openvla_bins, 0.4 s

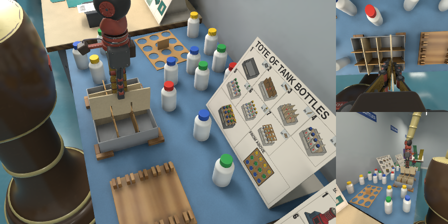R -140 -58 834, -6 68 73, 32 71 -63, 3. Base. Camera 777, 0 -66 -75

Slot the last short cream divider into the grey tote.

129 133 133 128 128 128 0 128 128 128
